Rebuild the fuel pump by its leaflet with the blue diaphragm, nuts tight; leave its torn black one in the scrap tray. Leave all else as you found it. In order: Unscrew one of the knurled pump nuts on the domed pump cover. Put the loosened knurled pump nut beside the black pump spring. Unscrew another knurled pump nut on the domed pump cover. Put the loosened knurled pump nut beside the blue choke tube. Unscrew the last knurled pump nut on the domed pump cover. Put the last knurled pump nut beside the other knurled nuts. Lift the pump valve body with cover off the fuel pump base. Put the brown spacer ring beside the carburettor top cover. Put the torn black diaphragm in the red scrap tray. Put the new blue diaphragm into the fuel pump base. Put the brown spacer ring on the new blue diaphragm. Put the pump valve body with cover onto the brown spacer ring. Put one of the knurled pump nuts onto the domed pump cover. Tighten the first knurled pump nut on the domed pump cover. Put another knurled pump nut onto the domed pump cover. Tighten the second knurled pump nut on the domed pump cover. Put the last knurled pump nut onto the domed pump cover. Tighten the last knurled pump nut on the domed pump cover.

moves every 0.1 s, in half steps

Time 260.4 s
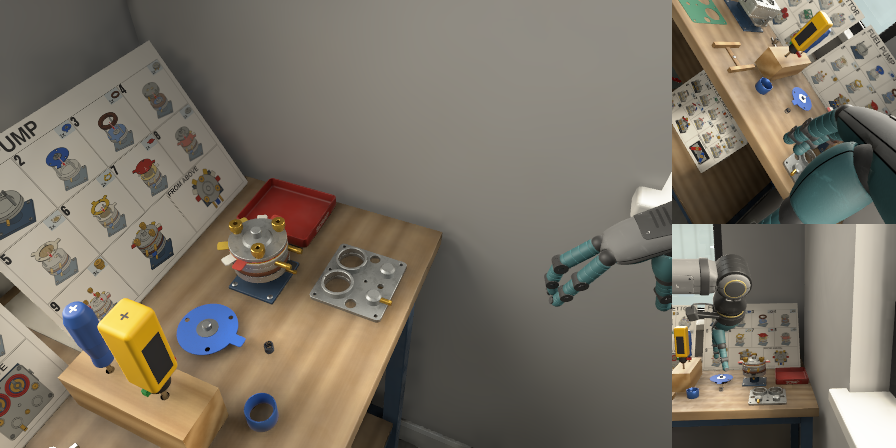C544 R564602330500600500401500513081t513490603i518589604m503590605e573560254

R498500501
R498494501
R498480501e500482500
R498462501e500464500
R498444501e500448500
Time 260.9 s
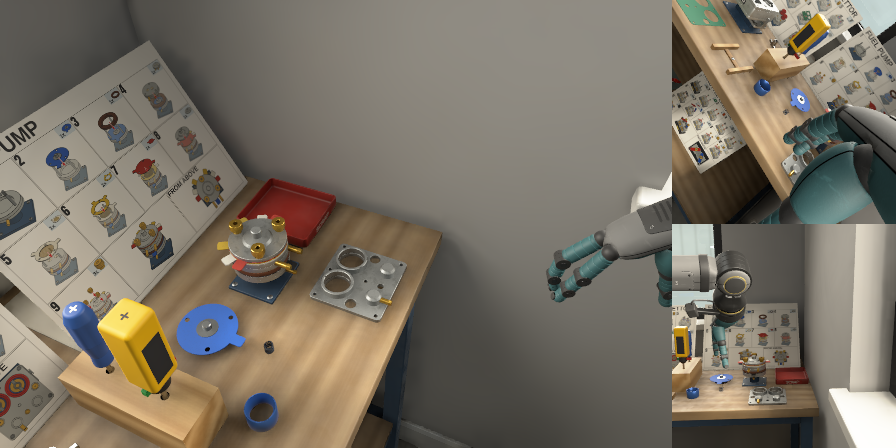C544 R564599330499600500401499513081t513490603i518589604m503590605e573558254

R498436501e500442500
R498434501e500442500
R496442502e500442500
R496458502e502448499
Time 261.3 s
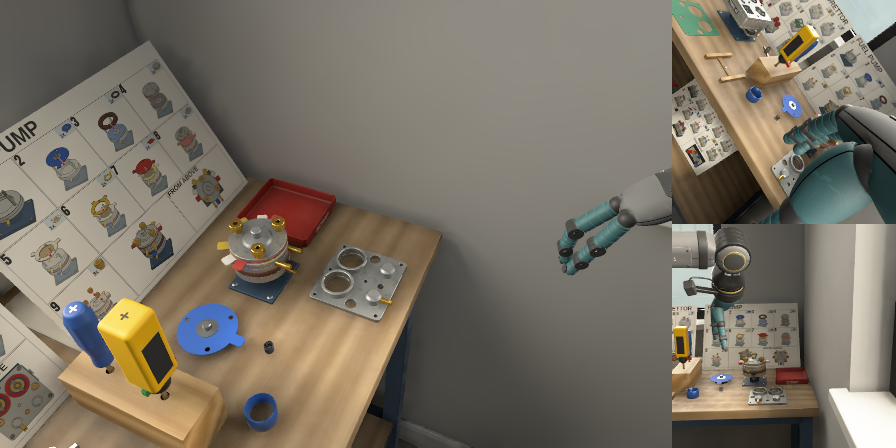C544 R564589330499600500401499513081t513490603i518589604m503590605e573549254

hold
hold
hold
hold
hold
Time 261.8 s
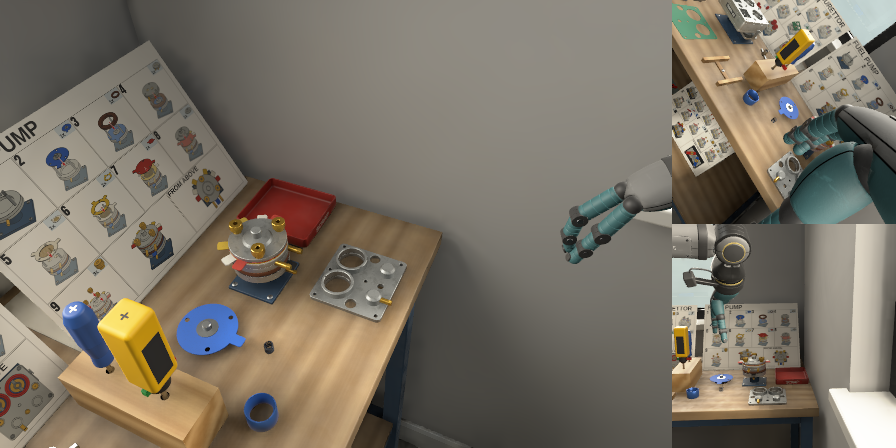C544 R564586330499600500401499513081t513490603i518589604m503590605e573544254

B501496492
B503489476
B505480458
B506473444
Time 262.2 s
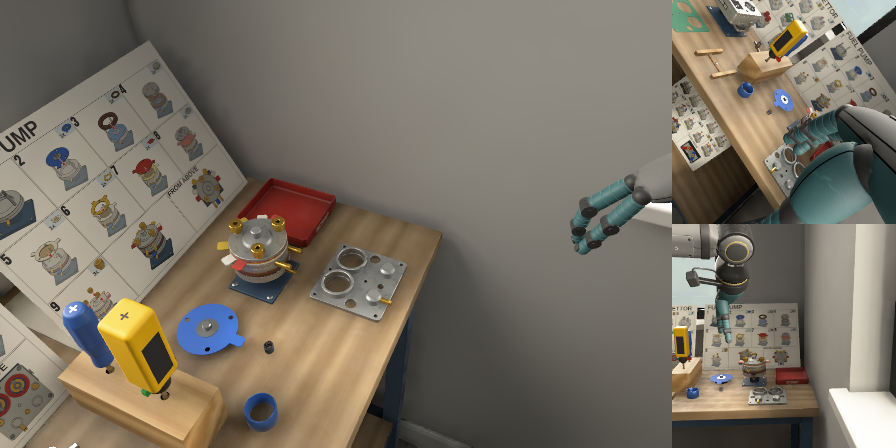C544 R568586333500600501402499519081t513490603i518589604m503590605e572544257

B507469435
B507468433
B507471438
B506476449
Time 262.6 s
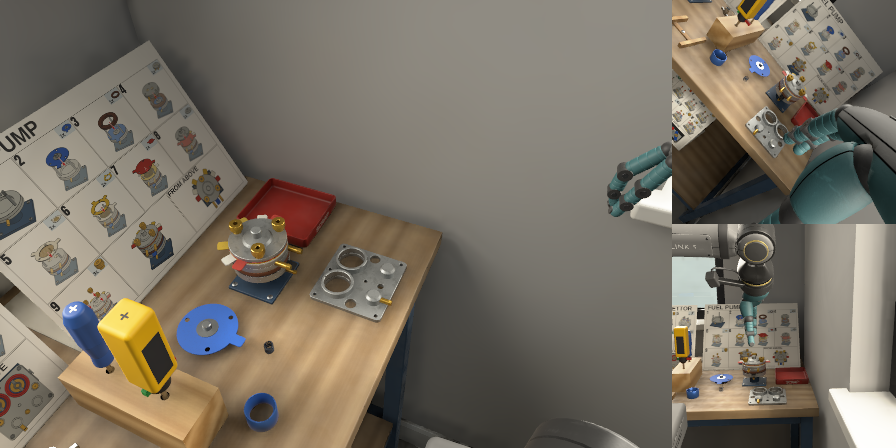C544 R580586343500600500407499536081t513490603i518589604m503590605e571544267

B504483464
B502492482
hold
hold
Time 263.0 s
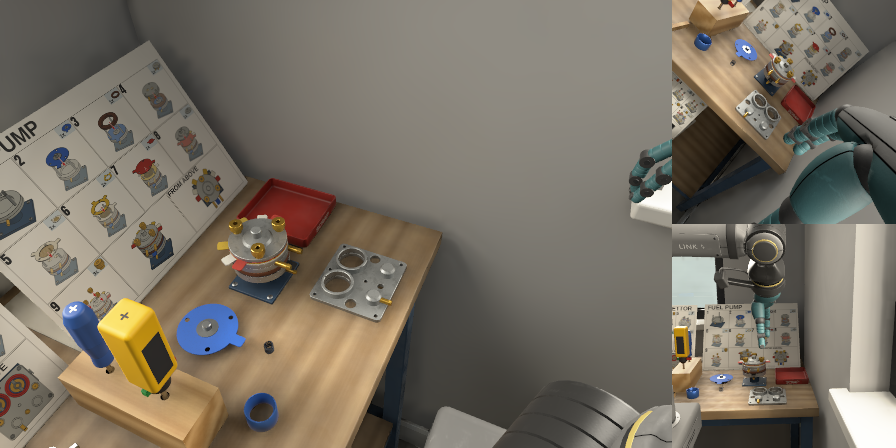C544 R585586346499600500409499542081t513490603i518589604m503590605e570544270

R497500499
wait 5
Ri501500500m501500500
Ri502500500m502500500
hold
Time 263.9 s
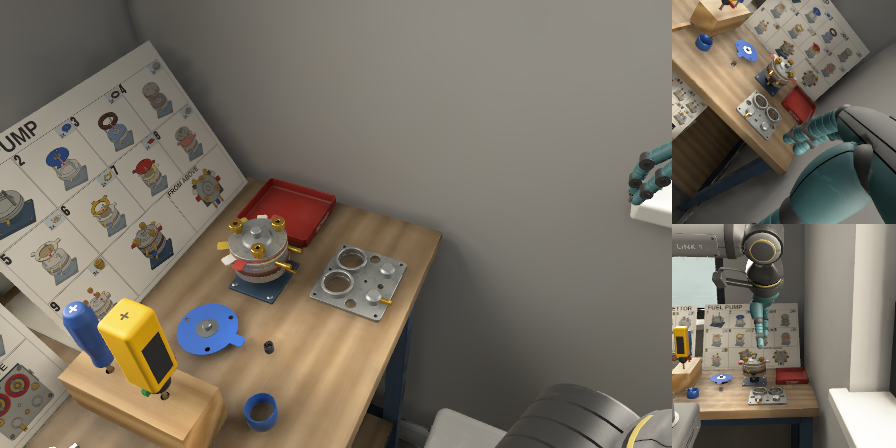C544 R585586345500600501409499542081t513490603i519589604m505590605e570545270

hold
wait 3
R457500516500506500500t500504501i500492501m500495500
R413500531500514500500t500510501i500487501m500489500
R378500541500518500500t500511501i500487500m500488500
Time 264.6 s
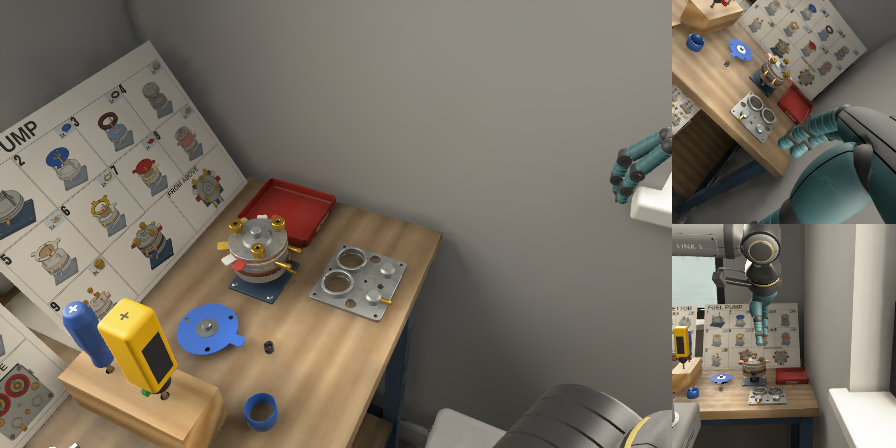C544 R578586348500600501411500546071t513496605i520578606m505582605e568544269

R364500545500520500500t500513500i500489500m500488500
R364500545500520500500t500511500i500488500m500488500
R362500546498522501500t500511500i500488500m500488500
R362500546500522500500t500512500i500488500m500488500
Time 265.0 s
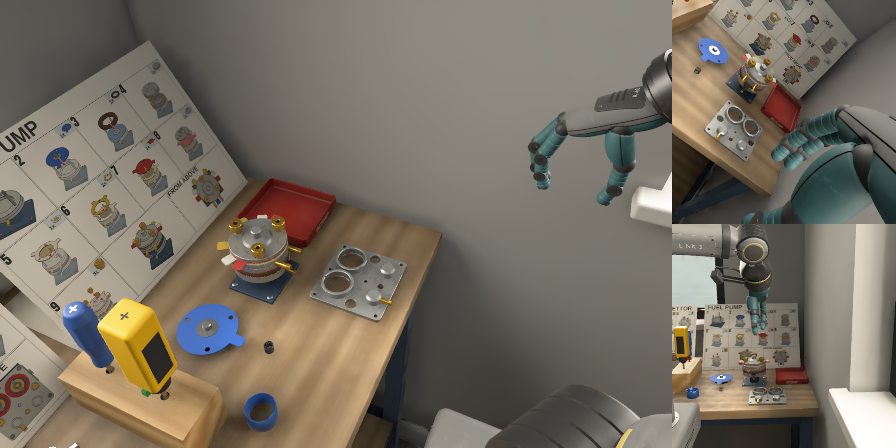C544 R556586355500600500417500556043t513510605i520564605m505567605e563542267

R362502546501522502500t500511500i500495500m500488500
R364506545501520502500t500510500i500495500m500495500
R366510544501520502500t500503500i500496500m500495500
R372518543501520502500t500504500
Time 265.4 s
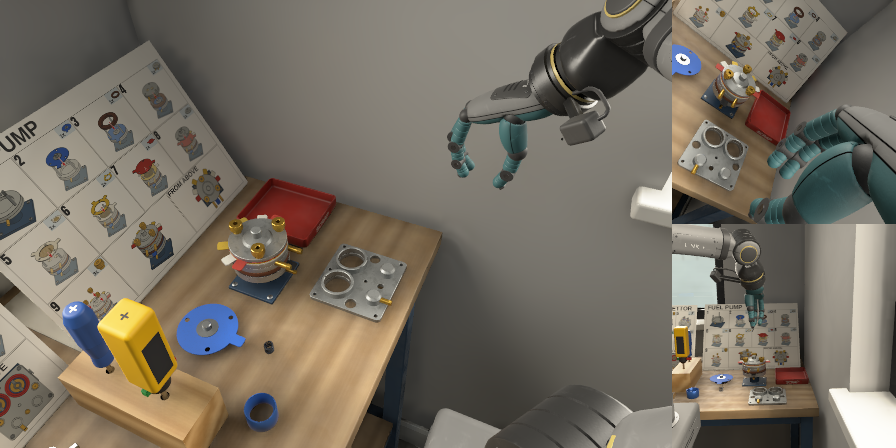C544 R535587362501600500424501565026t513519605i520557605m505558605e559540270

R378528541501520502500t500505499i500497499m500496499
R385538537501518502500t501517495i499492498m500491497
R391546536501516502500t500501500i500501500m501500500
R395550535500516500500m500502501
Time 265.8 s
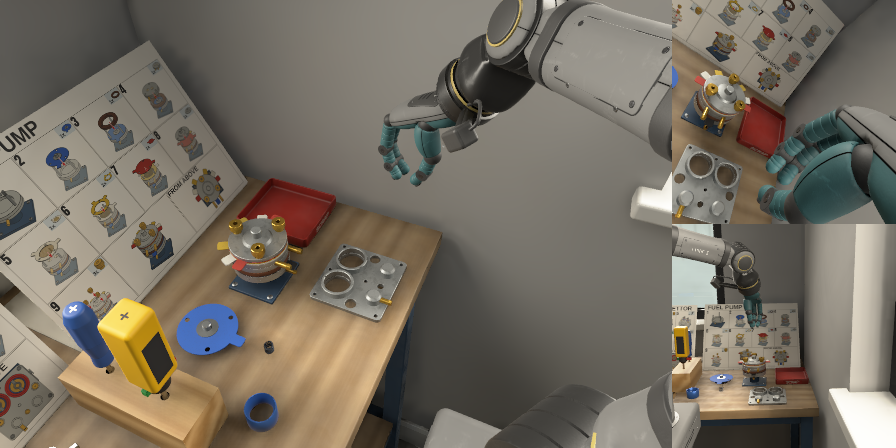C544 R517593368500600499431501572014t513528603i519554605m506554604e554538275

R396554534500516500500i501504501
R396554534502516499500
R397554536503516501500
R397554536503514501500t500499500
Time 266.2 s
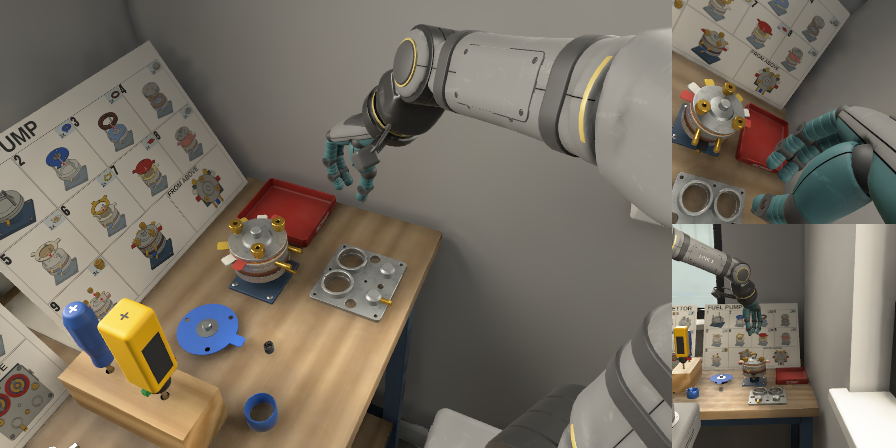C544 R501602374501600499438501578021t513523605i520557605m505556605e547535284

R396554534501514502500
R396554534501514502500
R396554534501516502500
R395554535503516501500
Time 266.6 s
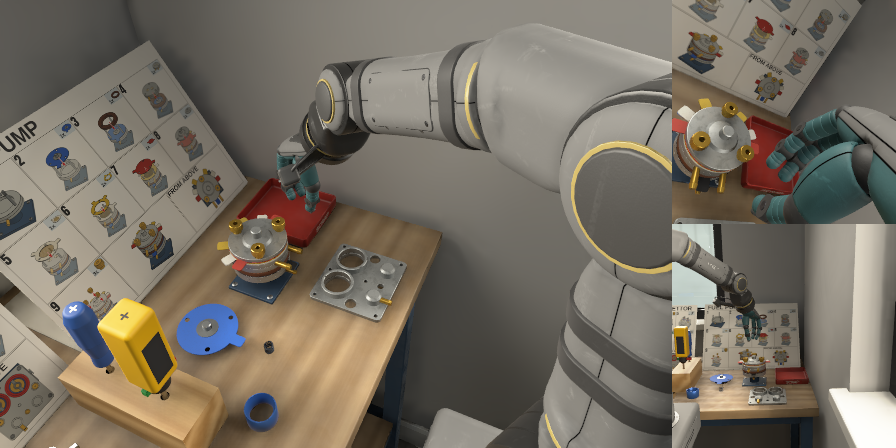C544 R485610379500600499445501583022t513522604i520557605m505556605e538535295

R400552532503516501500
R427538524
hold
hold
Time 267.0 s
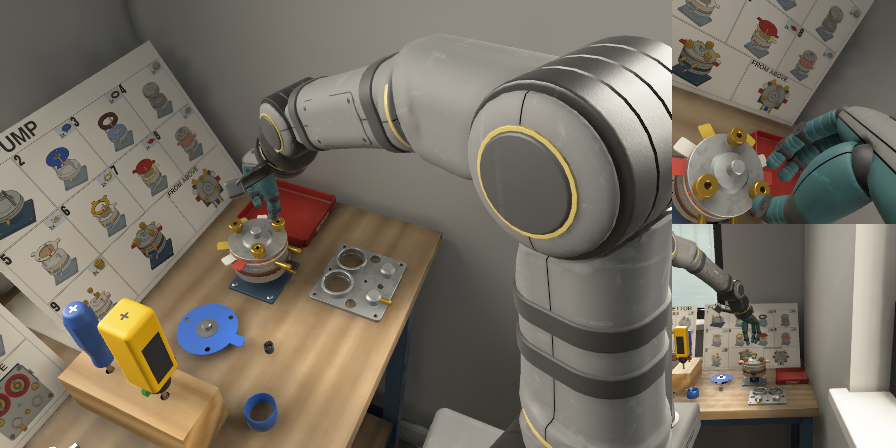C544 R474616383500600500450500586022t513522604i520557605m505556605e530538303

R495500503
hold
R498500501
R497502499500516500500
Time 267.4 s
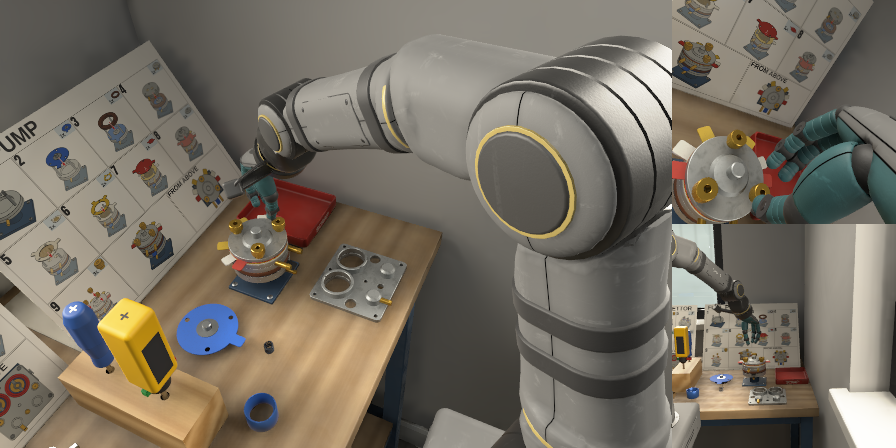C544 R473616383500600500450500586022t513522604i520557605m505556605e530538303

R496508497499544498500
R494510496499572498500e457506485
R491512495502598499500
R489512496502618499500
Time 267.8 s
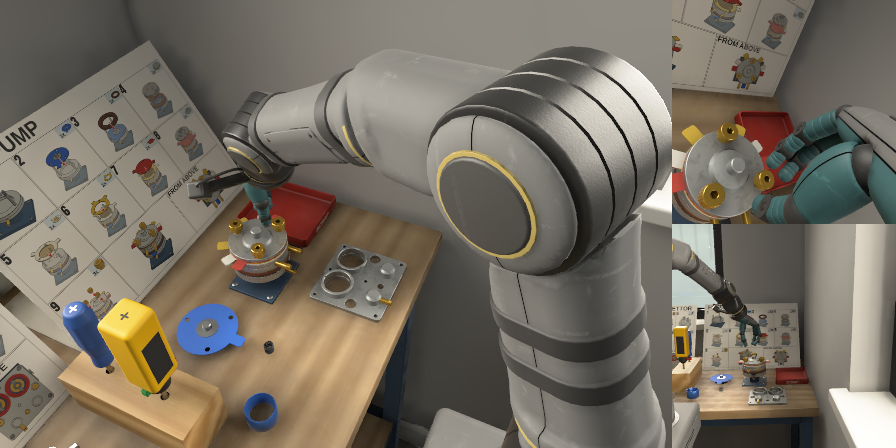C544 R472618382500600498487502599022t513522604i520557605m505556605e525539302

R488512497504632498500
R488514497504640498500
R487516495504642498500
R488518493503642496500
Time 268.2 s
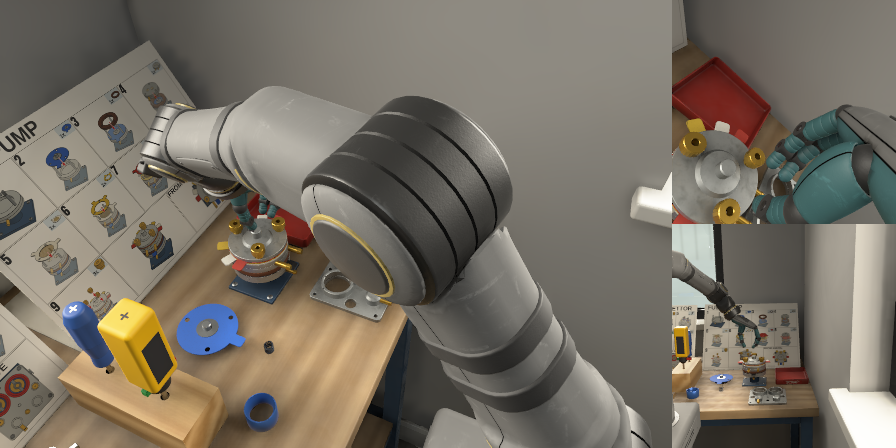C544 R471620382499600500559501580022t513522604i520557605m505556605e509546303

R487520491501640497500
R489520490501640497500
R486522489500640500500
R489522490500640500500
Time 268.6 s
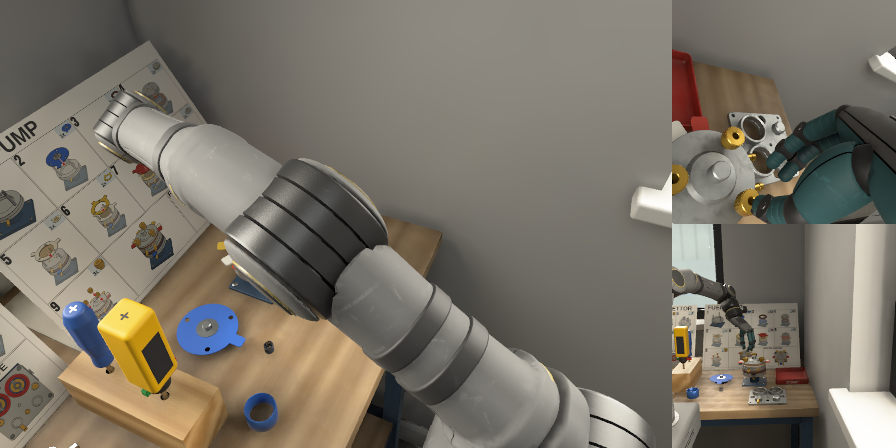C544 R468623380500600501599500515022t513522604i520557605m505556605e494562313

R491518491497612499500
R496512495497570499500
hold
hold
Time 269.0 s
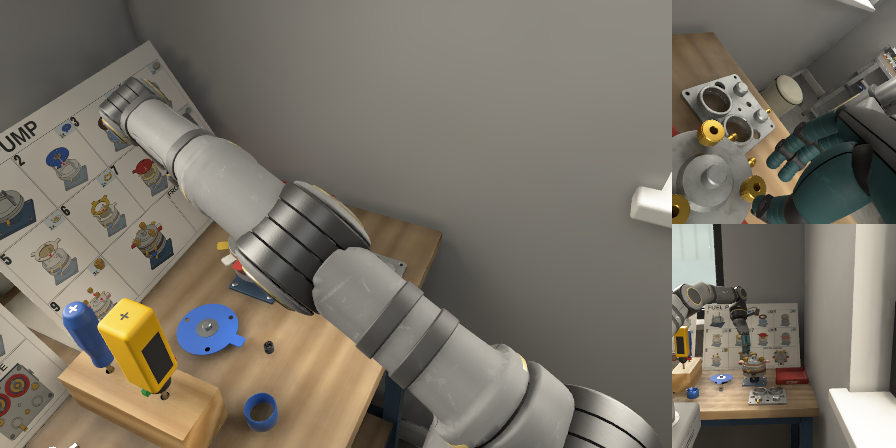C544 R467625379501600501597500475022t513522604i520557605m505556605e492576324

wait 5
R501498502
hold
hold
hold
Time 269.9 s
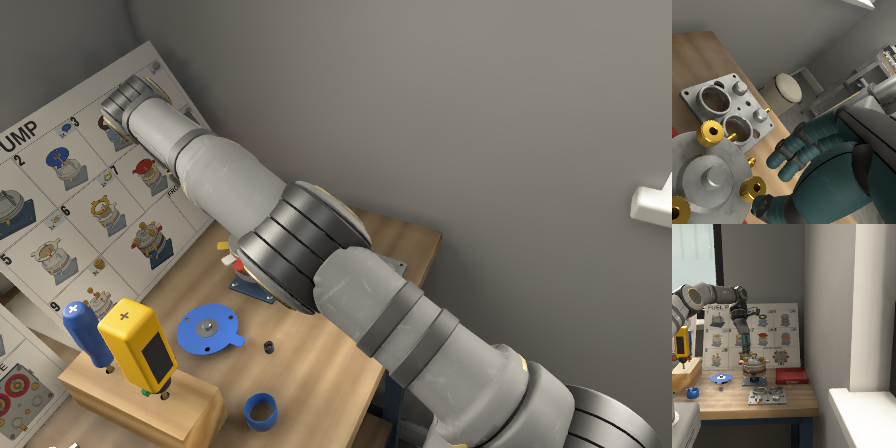C544 R468625380500600500597500474022t513522604i520557605m505556605e492576325

R504516498
R506530499
R508540498
R506538499
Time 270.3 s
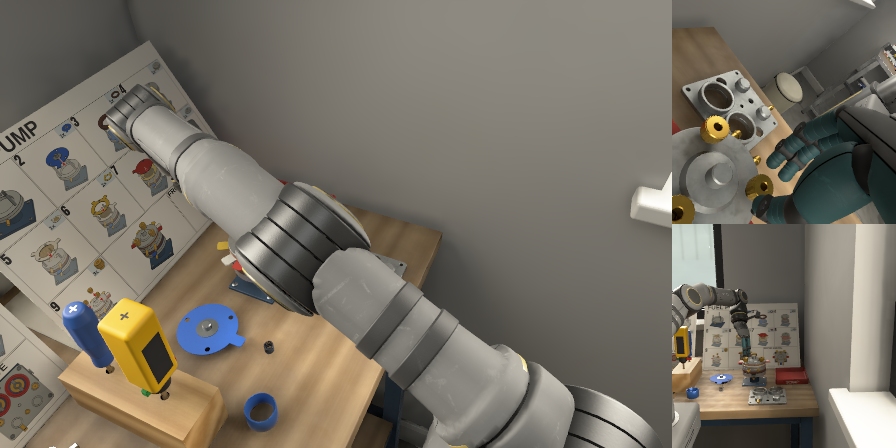C544 R468629380500600500597500474022t513522604i520557605m505556605e492576324

R504526498
hold
hold
hold
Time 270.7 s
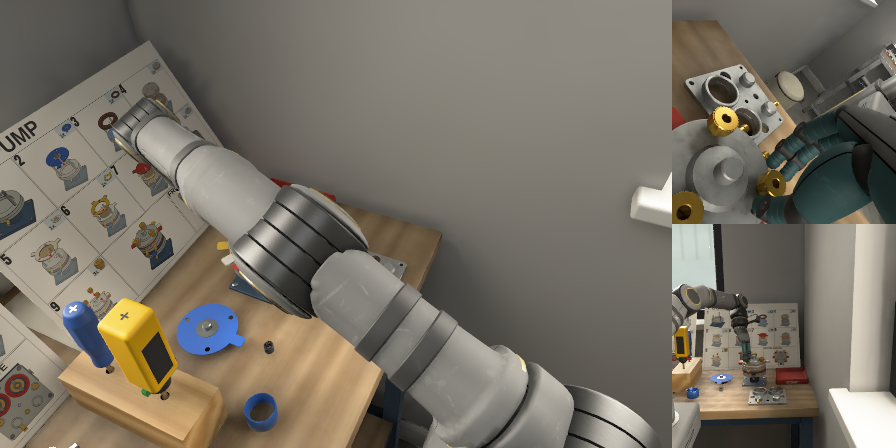C544 R469632379500600500597500474022t513522604i520557605m505556605e492576323

hold
Rt500505500i500495500m500495500
hold
Rt500505500i500495500m500495500
Rt500501500i500495500m500499500
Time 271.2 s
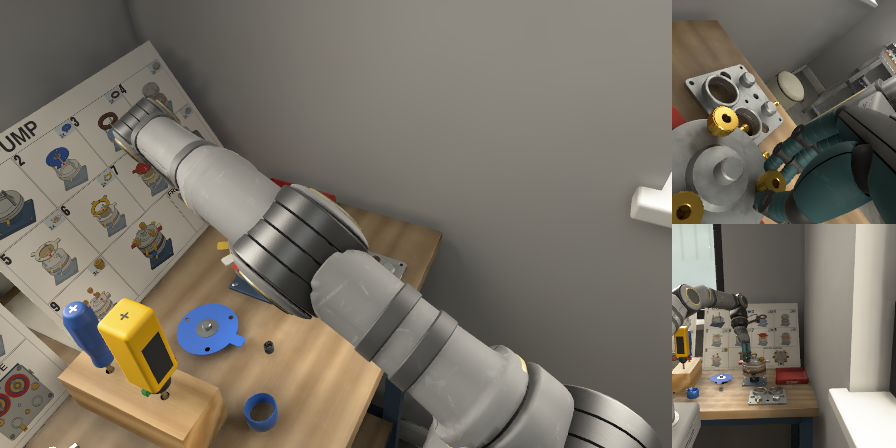C544 R469632379500600500597500474014t513526605i520552606m505553606e492576323

Ri500499500
Rt501508498i499497499m500495498
Rt501515495i498494497m500492496
hold
R501500502500478500500i499494498
R501498502500438500500
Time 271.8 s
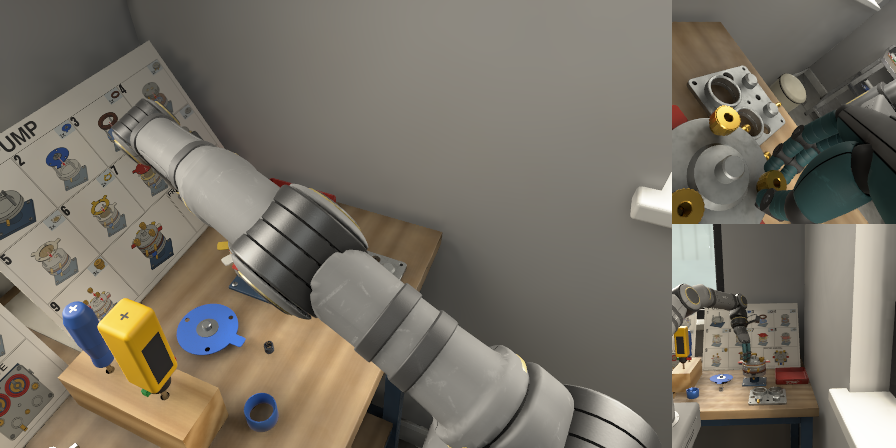C544 R469632379500600500598500480012t512527604i520551605m506552605e492576323

R501498502500400500500
R501498502500376500500t502514496i499493498m499492497
R503498501500368500500
R503498501500366500500t502515495
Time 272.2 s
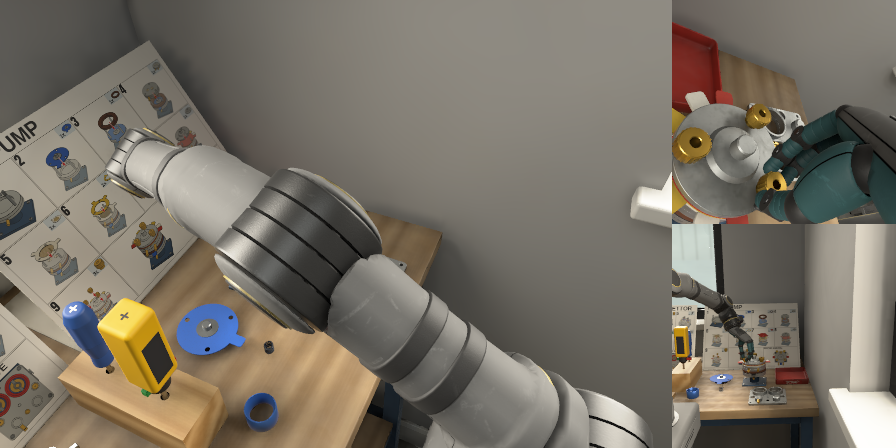C544 R469632379500600500590500544012t513526605i520550605m505551605e493562310

R501498502500366500500t502518494m500492497
R501498502500366500500t502520493i499493498
R501498502500366500500
R501498502500366500500
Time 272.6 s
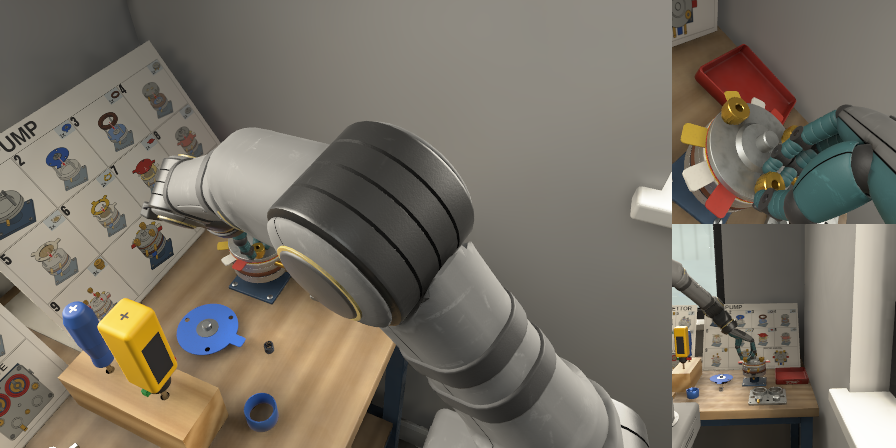C544 R469632379500600500535500594011t513526605i520549605m505550605e504548302

R501500502498368501500t501521492
R501500502498374501500
R501500502498382501500
R501500502501396502500
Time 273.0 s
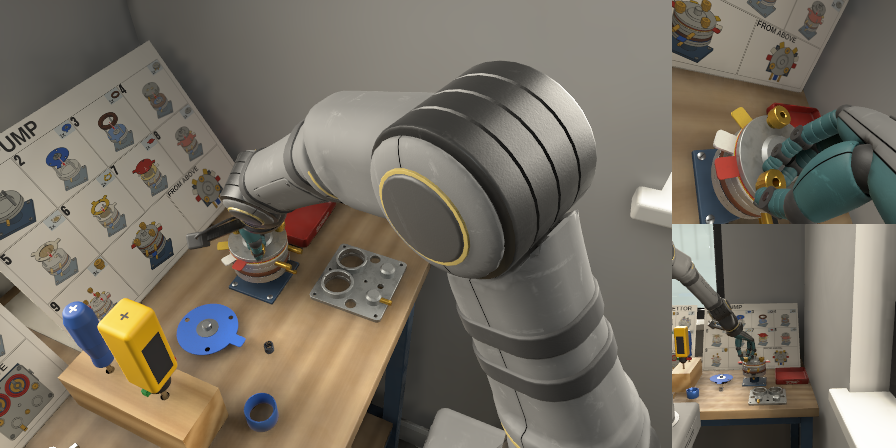C544 R469632379501600499466502594010t514528604i521551606m505550605e518541304

R500500504501408502500t500518493i498491496
R500500504501416502500e575504564
R498500505499414503500
R497500504497408504500e581524581
